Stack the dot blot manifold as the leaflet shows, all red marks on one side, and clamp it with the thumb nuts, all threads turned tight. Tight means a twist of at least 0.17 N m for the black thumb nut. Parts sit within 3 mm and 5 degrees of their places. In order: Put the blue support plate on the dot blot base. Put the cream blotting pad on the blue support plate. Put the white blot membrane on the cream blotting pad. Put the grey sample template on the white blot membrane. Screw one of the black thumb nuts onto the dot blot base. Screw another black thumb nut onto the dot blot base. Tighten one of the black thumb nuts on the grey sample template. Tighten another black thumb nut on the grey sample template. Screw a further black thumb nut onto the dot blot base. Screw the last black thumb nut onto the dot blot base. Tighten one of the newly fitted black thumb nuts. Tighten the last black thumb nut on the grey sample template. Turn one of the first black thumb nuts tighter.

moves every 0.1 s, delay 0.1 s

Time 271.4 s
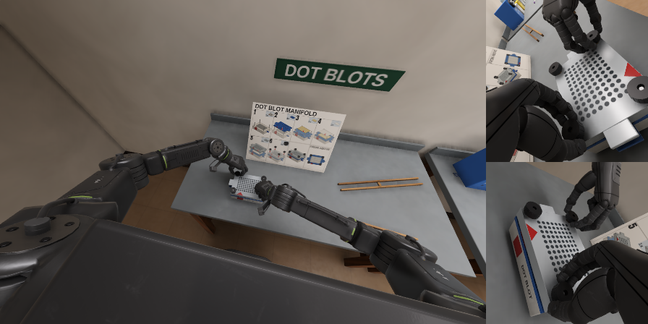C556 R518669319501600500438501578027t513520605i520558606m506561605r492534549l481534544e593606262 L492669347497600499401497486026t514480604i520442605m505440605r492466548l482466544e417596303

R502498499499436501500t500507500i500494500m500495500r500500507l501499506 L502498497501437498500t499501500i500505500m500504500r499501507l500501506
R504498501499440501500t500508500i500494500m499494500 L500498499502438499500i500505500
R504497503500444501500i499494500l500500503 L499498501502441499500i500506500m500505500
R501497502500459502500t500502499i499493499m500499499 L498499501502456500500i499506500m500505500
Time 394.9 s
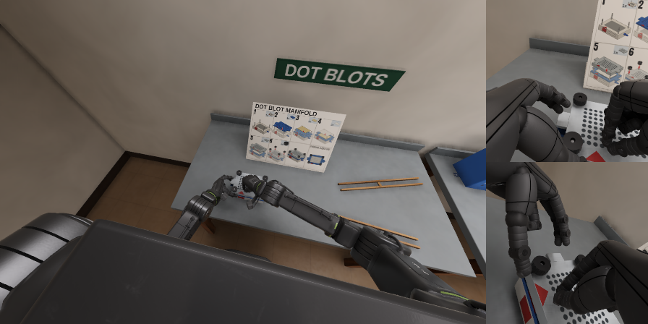C556 R500668327478597505453485587000t512534605i514543606m505536560r492534553l482533548e581613261 L487663327568571521530500405070t512502605i520420606m506419605r492467555l482467550e430622230

Rm500501499r500501499l500500499
Rm500500498
Rm500500498r500500498
Ri501495498l500501499
hold
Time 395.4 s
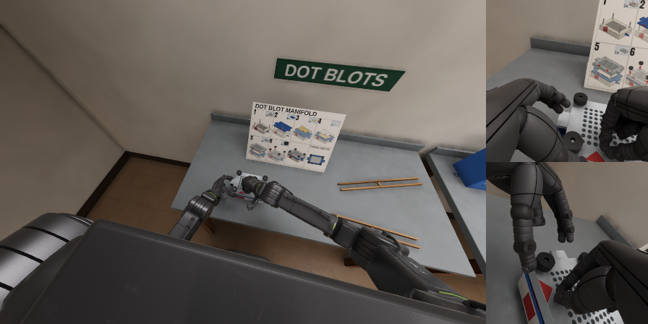C556 R500669326478597505452485587000t512534605i514543605m505537558r492535551l482534547e580614261 L487663327567571522531500405070t512502605i520420606m506419605r492467555l482467550e430623229

Rt500505498i501496498 Lt500501500i499499500m499505499
Lt500504500i497496500m499523493
Ri501496499 Lt500506499i494493499m499540475
Lt500507498i494493498m500537462
Rt501504499
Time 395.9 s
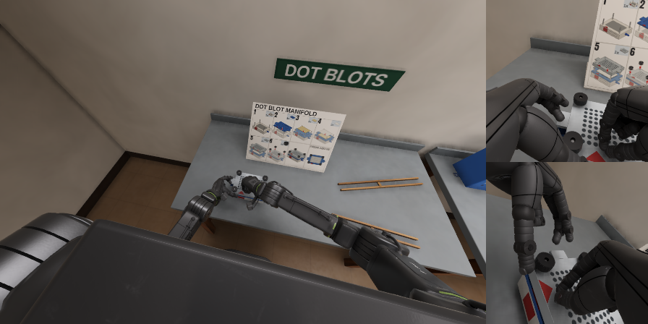C556 R500669326478597505452485587000t512535604i515544605m505537558r492534551l482534546e580614261 L487663327567571522531500405061t512507604i516414605m504451590r492467555l482467550e430623229

hold
Lm500502494
Lm500500496
Rt500504498
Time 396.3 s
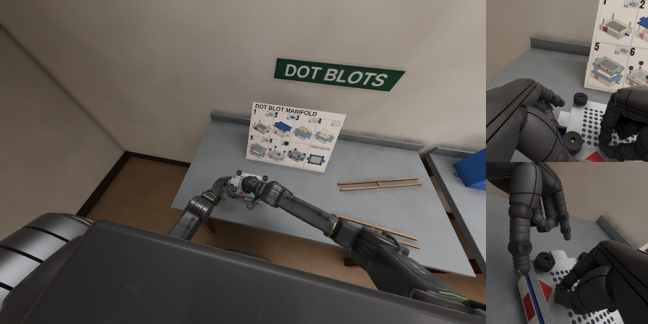C556 R500669326478597505452485587000t512535604i515543606m505537558r492534551l482534546e580614261 L487663327567571522531500405060t512510603i513412604m505464565r492467555l482467550e430623229

hold
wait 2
R501502499
R501505499
R501507498
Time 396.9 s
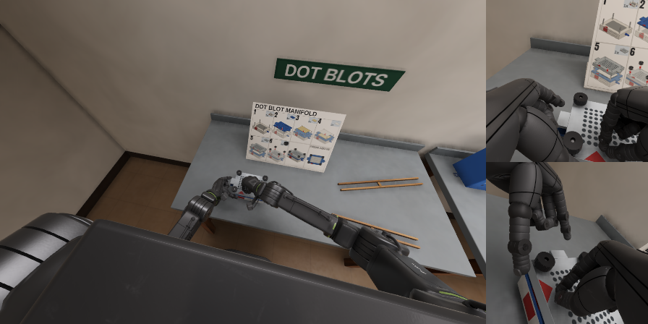C556 R500670326478597505452485586000t512535604i515543606m505537558r492534551l482534546e580614261 L487663327567571522531500405060t512510603i513412604m505463563r492467555l482467550e430623229

R501509498t502512495i502488494
R500512499t503522488i504476486m500500499
R500513500t505528483i504470479m500500498r500501498l500500498
Rt505523486i501476484m500500497r500500498
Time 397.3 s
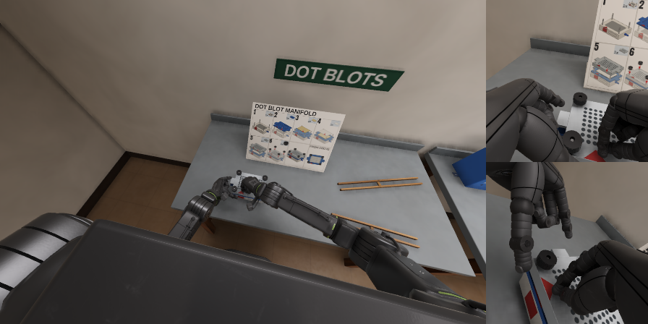C556 R500671327477597505452484586000t509546598i516533600m505537557r492535550l482534546e580614262 L487663328567571522531500405060t512510603i513412604m505463563r492467555l482467550e430623230

Rt506518490i504481487r500500498l501501498
Rt507515492i503490494m500500498r500501498l501501498
Rm500500498
Rt507515492l500500499
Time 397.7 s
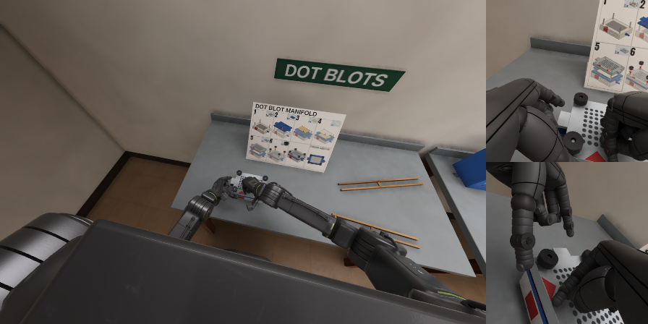C556 R500672327478597505452485586000t509550597i518523595m505539555r492536548l482535543e580614261 L487663327567571522531500405060t512510603i513412604m505463563r492467555l482467550e430623230

R502507498
R501507499t505512494i501496497m500499499
R500508499r499500499
R500510499
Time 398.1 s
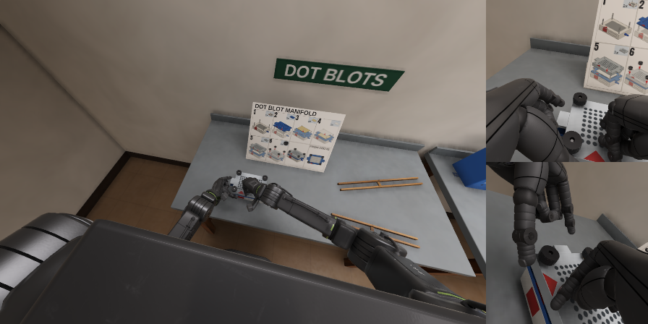C556 R500672327478597505452484586000t511553595i519520593m505541556r492536547l482535543e579615261 L487663328567571522531500405060t512510603i513412604m505463563r492467555l482467550e430623230

R500511500m500498500
R500513500
R500514500t504509496
R501514500m500498500
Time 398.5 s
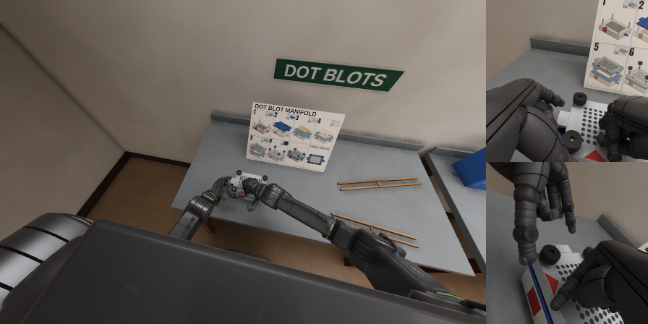C556 R500673327477597506452484586000t512555593i519519592m505542556r491536547l482535543e579615262 L487663328567571522531500405060t512510603i513412604m505463563r492467555l482467550e430623231

R501515501i500498499
R501515501t503507497
hold
R501515501
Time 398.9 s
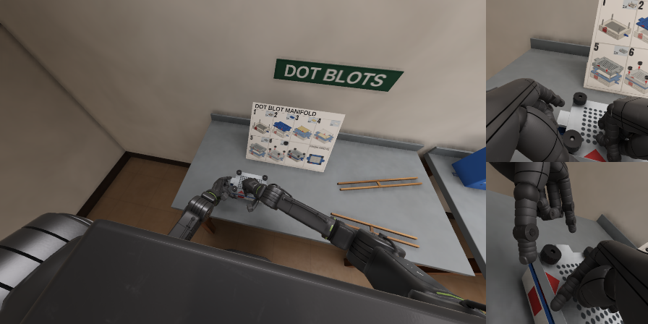C556 R500673327477597506452483586000t512556593i519518591m505542556r491536547l482535543e579615262 L487663328567571522531500405060t512510603i513412604m505463563r492467555l482467550e430623231

R501515501
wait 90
R501510501
R501504501i500500501m500499500
R501497501t501497504i497512509r500500501l500500501
R500489501t500472512i494537516m501497502r500499505l500499502
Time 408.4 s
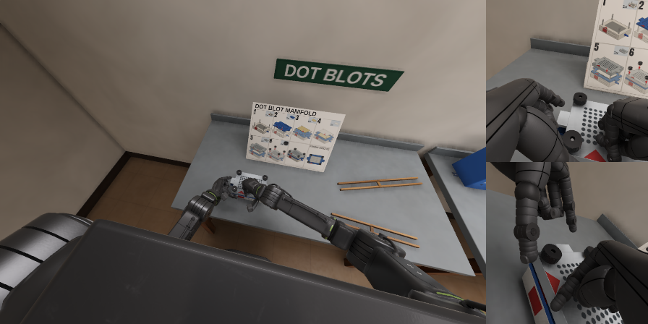C556 R500673327478597505452484586000t512556593i519518591m505543556r491536547l482535543e579615261 L487663328567571522531500405060t512510603i513412604m505463563r492467555l482467550e430623230

R501479501t497455511i494550514m501494505l501498506
R501473500500500498500t501454508i495556511m500496504r500499507l500499504
R502477497497499493500
R502486494494498488500t503483499i499515498m500499502r500499503l500500501
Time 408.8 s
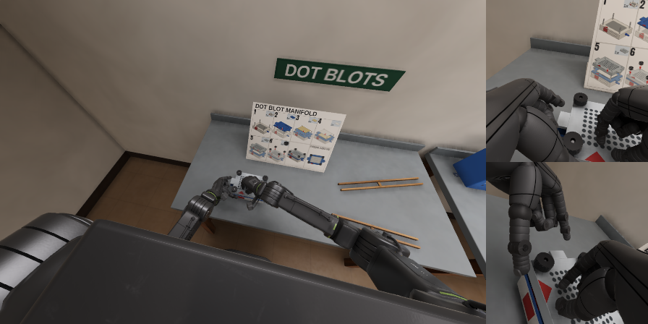C556 R500666326479598505452486587026t509514605i513568606m505538561r491534553l482533548e581613262 L487663327567571522531500405060t512510603i513412604m505463563r492467555l482467550e430623229

R503493492491497483500t502492499i500503499l501500501
R503496492490497482500e493489524
R503497493491497484500l500500501e492490522
R502498494493498488500l500500501
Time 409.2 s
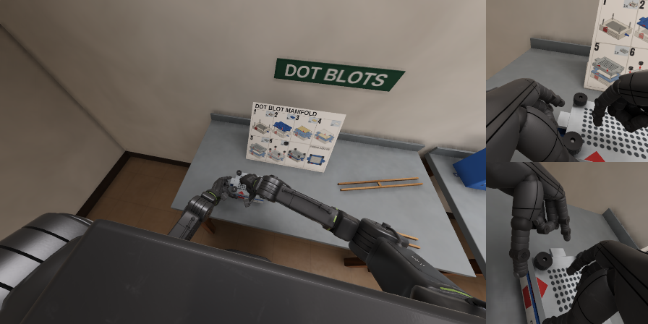C556 R502664324498600495448503586041t512503604i512576605m505537562r491534555l482533549e579610269 L487663327567571522531500405060t512510603i513412604m505463563r492467555l482467550e430623229

R502499496496498492500
hold
hold
hold
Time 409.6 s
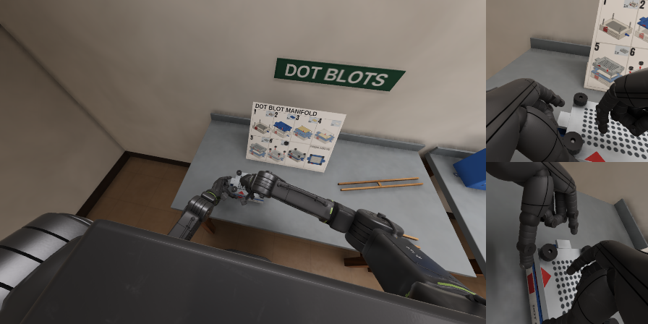C556 R503663322507599490447512584041t512502604i512576605m505537562r491534555l482533549e578608271 L487663327567571522531500405060t512510603i513412604m505463563r492467555l482467550e430622229

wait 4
Ri501501500m500500501
Rt500496501i502505501m499501513
Rt500492500i505508501m499513531
Rt501489499i505508500m499540539
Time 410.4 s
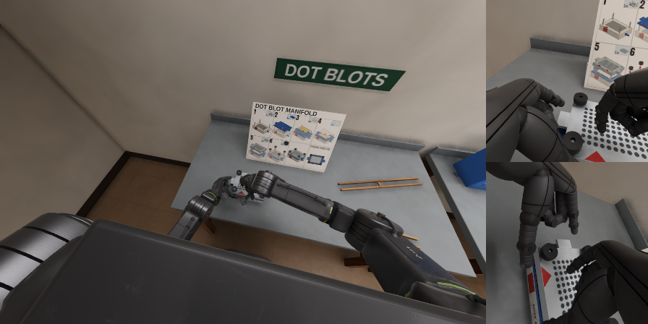C556 R503663323507599490447512584048t512499605i515581606m504538576r491534555l482533549e578608271 L487663327567571522531500405060t512510603i513412604m505463563r492467555l482467550e430623229

Rt501491499i505508499m501550529
Rm501536512
Rm501520501
hold
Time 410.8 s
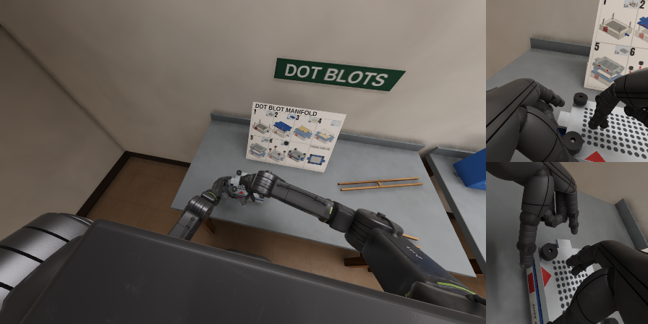C556 R503663323507599490447512584081t513490603i519588605m505585605r491534555l482533549e578608271 L487663327567571522531500405060t512510603i513412604m505463563r492467555l482467550e430623229

Rm500505500
hold
hold
hold
hold
hold
hold
hold
hold
hold
hold
hold
hold
hold
hold
hold
hold
hold
R500499499
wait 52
Rt500502501i500499500m500499500 Lt501498501i500501500
R501501497t500509501i500495500m500494500 L500501499t501488502i500506501
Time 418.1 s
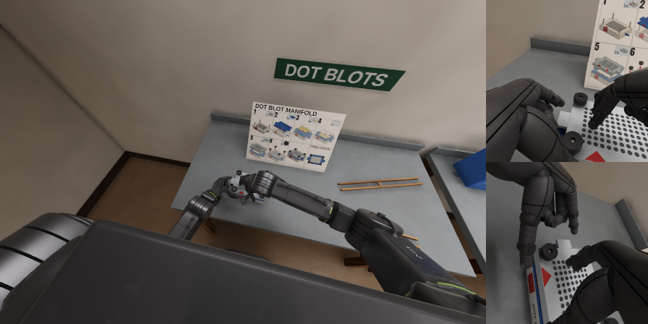C556 R503663323507599490447512584081t513490603i519587605m505590605r491534555l482533549e578608271 L487663327567571522531500405060t512510603i513413604m505463563r492467555l482467550e430623229

R502502495501501501500i501496500m500489500 L500502499t500482502i500511501
R503503494t500505501i501499499m500495500 L500504500t500485501i500510500
R504503494i501502499m500495500 L501506500t500489500
R504503494i500503498m500497500 L501508500500501500500t500491500i500507499
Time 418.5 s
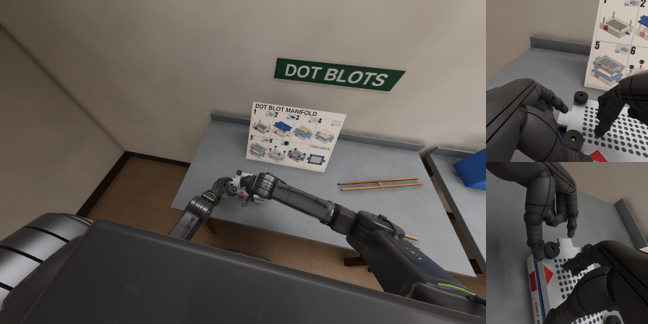C556 R504664321506599491448511585071t513497605i520579607m505582605r491534555l482533549e579609270 L487664327567571522531500405036t513493605i513426606m505463563r492467555l482467550e430623230

R504503494i500505498 L501509500t500494500i500509500
R503503494t499501499i500508498 L500509499i500504500
R503503494t500502499 L500508499t500498500i500505500
R503504494500500501500t500499500m500499500 L500507498t500497499i500504499m500500499
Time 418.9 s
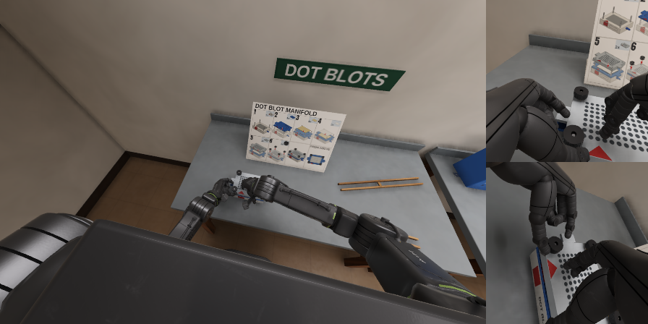C556 R505665319506599491448511585071t513498605i520585606m505579605r491534555l482533549e580610268 L488668327568571521530500405027t513487605i513433606m505463563r492467555l482467550e430623230

R503505494t500508501i500496501m500495500r500500499 L500505499t501487498i501514498m500500498r500499498l501500499
R502506496t500502500i500499500m501500500r501500500 L500503499t500497500i500504500m501500500r500499500l501500500
R501506497i500497500m500501500 Lt500503500i500498500r500500501
Rt500498499i500498499 Lm500500501l500500501
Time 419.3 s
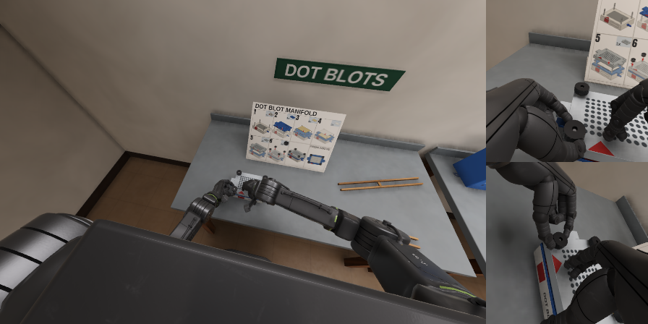C556 R506667318505599491448511585066t513502605i520584606m506577605r492534555l482533549e581610267 L487669327568571521530500405018t513482604i513439605m506464562r492466555l482467550e431623231

R500502499501500500500i500497500 Li499496500
Ri500496500r499500500l500500501
hold
hold
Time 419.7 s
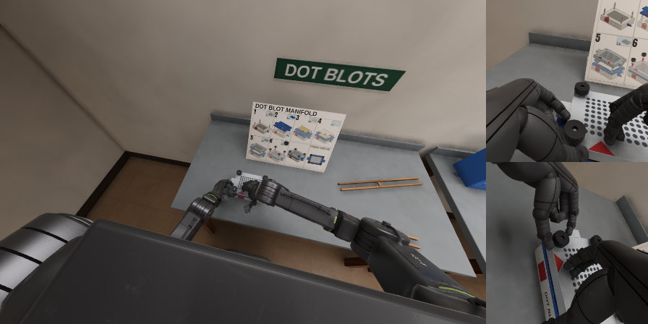C556 R506668318505600492448510585065t513500604i520578606m505578605r491533555l482533550e581611266 L487669327568571521530500405024t513486604i512436605m505464562r492466556l482467550e431623231

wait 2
R500501499
R501503499
R501506499
R501508499
R501510499
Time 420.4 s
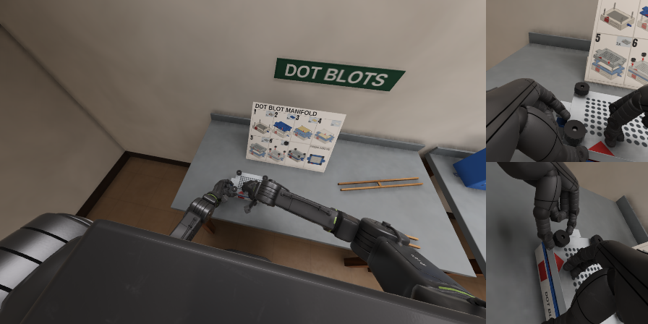C556 R506669319505600492448509585065t513500604i520578606m505578605r491533555l482533550e581611266 L488669328568571521530500405024t513486604i512436605m505464562r492466556l482467550e431623231

R501511498m500502501
R501511498
Ri501501500
Rm501503501
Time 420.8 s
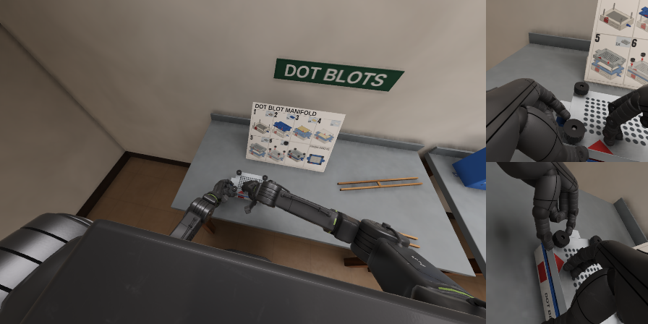C556 R505669319503600494448507585065t513500604i519578605m505577605r491533555l482533550e581611266 L487669328567571521530500405024t513486604i512436605m505464562r492466556l482467550e430623232

Ri501502500
L500500501
Rm501504501
R501512499 Lt500495500i500504500
R501513499i501502500 L500501502
Rm501505502 L501501503501499500500i500504500
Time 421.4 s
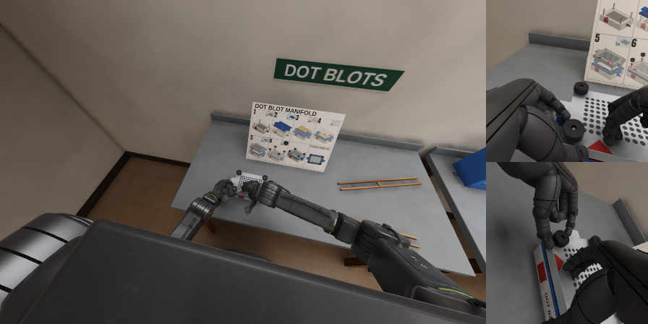C556 R505669320503600495448506585065t513500604i520578605m505577605r491533555l482533550e581611266 L487669328567571521530500405020t513483604i512438605m505464562r492466556l482467550e430623232

Ri501503500 Lt499496500i500504500
Lt500497500i500504500
Rm500506502 L499501502t500497500i500504500
Lt500497500i500504500
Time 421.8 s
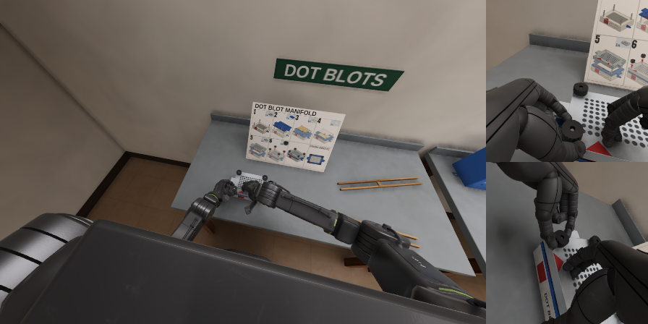C556 R505669320503600495448505585065t513500604i520578605m505577605r491533555l482533550e581611266 L488669329567570523531501405013t513479604i513443605m505464562r492466556l482467550e432623232

Ri500504499 Lt500497500i500504500
Rm500507502 Lt500496500i500504500
R501514499 Lt500495499i501505499r500500499
L500501502500504500500t502483495i503517494m500500498r500500498l500500498
R501513499m501508502 L500501502502509501500t503471488i505528487m500500497r500500497
L500500503504514501500t503469486i505530485l501500498
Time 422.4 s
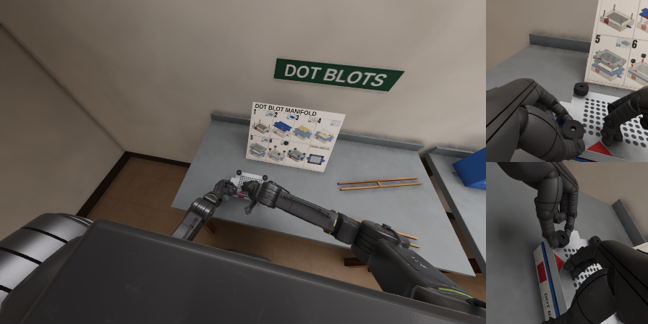C556 R505669320503600496448505585065t513500604i520579605m505577604r491533555l482533550e581612266 L488669329568571521529501404009t513476604i513445605m505464561r492466555l482467549e429623234

R501514499m501509502 L499500503506517501500t503469486i505531485m500500497r500500498l501500498
Ri501502501m501509503 L499500503506518501500r500500498
L500500503506518501500m500500497r500500498l500500498
Rm501510503 L500500503506518501500r500500498l500500498
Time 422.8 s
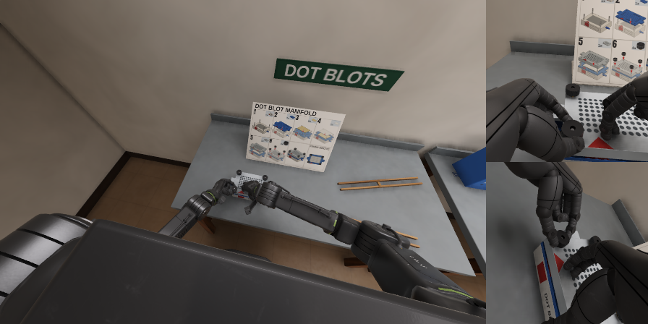C556 R505669320503600496448505585065t513500604i520579605m505577605r491533555l482533550e581612266 L488669329570571513510508401008t514475604i513446605m505463558r492466552l483467547e416620244

Rm501511502 L501500503506519501500
L501500503506519500500m500500498r500500498l500499498
Rm501512502 L501500503506519500500
Ri500503499 L501500503506518500500
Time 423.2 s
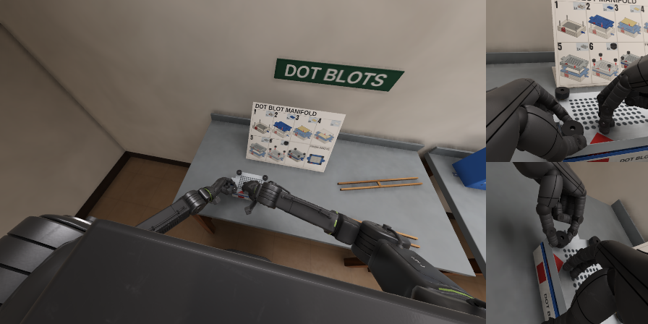C556 R506669320503600496448505585065t513500604i520578606m505576605r491533555l482533550e581612266 L488669329571571503489516402008t517475604i513446605m505463556r492467550l482466545e405614259

R501514498m501513502 L501500502506518500500t498469485m500500498r500499498l500499499
L500499502504515500500
Rm501514501 L500499501502510500500t495469485m500499498l500499499
Ri500499500m501515502
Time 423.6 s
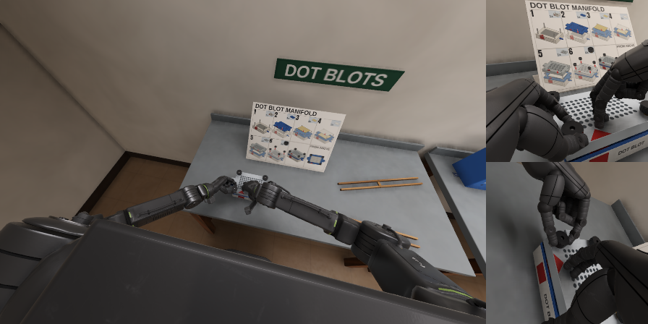C556 R505669319503600496448505585066t513500604i520581605m505576605r491533555l482533550e581612266 L489669329570571494471522407006t518475604i513448605m505463553r492466548l482465544e400607272

Ri500498500
Ri500497500 L497500502t496471486i506529484r499499499
Rm501514502
Ri500498501 L497500503501503500500
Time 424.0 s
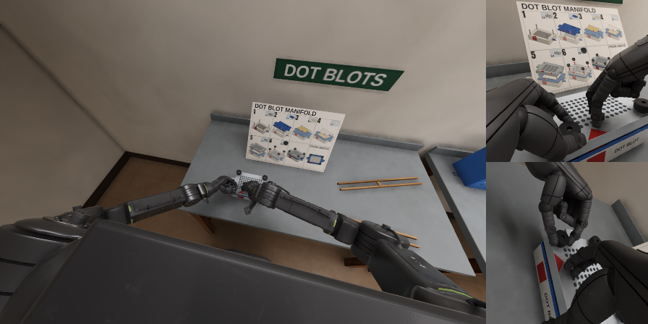C556 R505669320503600496448505585066t513500604i520580605m505577605r491533555l482533550e581612266 L488669329570571493468522408006t517474604i513447605m505462553r492465547l482465543e399606273

L496500503503507499500
Ri500498501m501515502 L495500503504511499500t495471486r500499500
L494500504505513499500
L493500504504512500500
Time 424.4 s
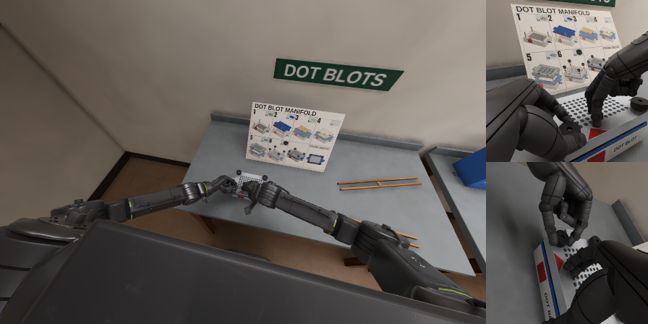C556 R505669320503600496448505585066t513500604i520579606m505578605r491533555l482533550e580612266 L488669329570570489461525411006t517474604i513448605m505462553r491464547l482465543e399602281

Ri500497500
Rm501515501 Lt493471486i506530484
hold
Lt491472486
